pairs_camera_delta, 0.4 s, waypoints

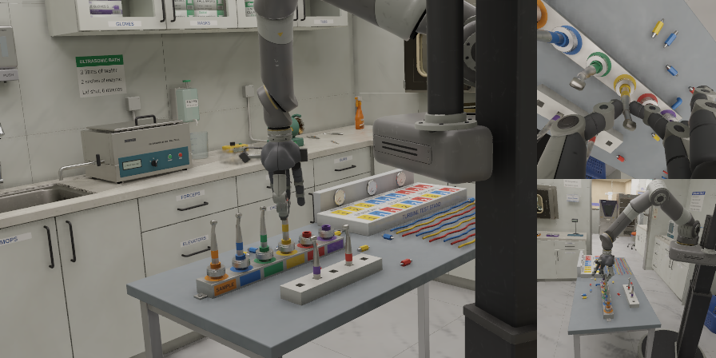R 40 75 1543, 6 97 22, 17 -23 96, 6, tips 0 -16 175, 30 103 173, 0 13 177, -30 96 176. Base. Camera 1338, -6 -98 -19

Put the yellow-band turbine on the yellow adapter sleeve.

position x=+1 y=+9 z=+2 rotation rx=+0.1 ry=+0.0 rz=+0.1 grip=-6 thumb thumb_x=+0 thumb_y=+16 thumb_z=-7 index index_x=+0 index_y=+5 index_z=-4 middle middle_x=+0 middle_y=-26 middle_z=-13 ring ring_x=+0 ring_y=+0 ring_z=+0 | base forward=+0 left=+0 turn_left=+0.0
